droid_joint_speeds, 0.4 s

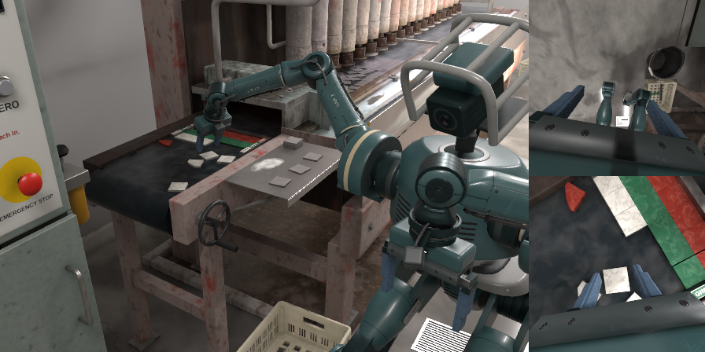R joints 31 133 -68 82 -70 57 53, 113 -790 838, -6 -43 -90, -100 7 4, 57. L joints 129 36 -100 102 -57 97 -115, 395 132 930, 0 0 -100, 0 -100 0, 110. Torso joints 153. Base. Camera 955 395 1433, -61 -66 -44, -73 68 -2

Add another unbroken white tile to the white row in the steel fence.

[-0.03, 0.05, 0.02, 0.10, 0.01, -0.02, 0.21, 0.48, 0.00, 0.00, 0.00, 0.00, 0.00, 0.00, 0.00, 0.00, 0.000, 0.000, 0.000, 0.000]
